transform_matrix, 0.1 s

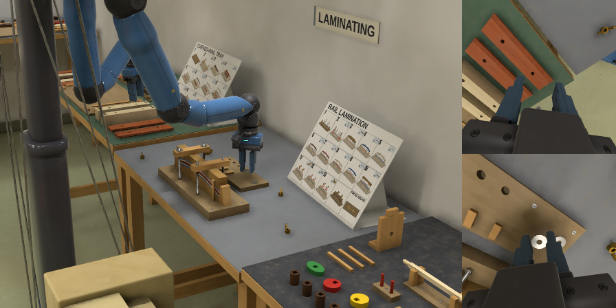R 530 -97 55, 0 0 -100, 71 -71 0, 23. L 338 432 197, 8 6 -100, -78 -62 -10, 44. Base. Camera -539 -1961 935, 44 82 -36, 88 -47 1
right matrix: 0.707 0.707 0.002 0.530 0.707 -0.707 -0.001 -0.097 0.001 0.002 -1.000 0.055; gripper: 0.023
left matrix: 0.619 -0.781 0.078 0.338 -0.785 -0.616 0.061 0.432 0.001 -0.099 -0.995 0.197; gripper: 0.044
base: 0.000 0.000 0.000

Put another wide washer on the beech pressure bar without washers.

right matrix: 0.707 0.708 0.000 0.499 0.708 -0.707 0.000 -0.107 0.000 0.000 -1.000 0.089; gripper: 0.020
left matrix: 0.619 -0.781 0.079 0.337 -0.785 -0.616 0.061 0.431 0.001 -0.100 -0.995 0.197
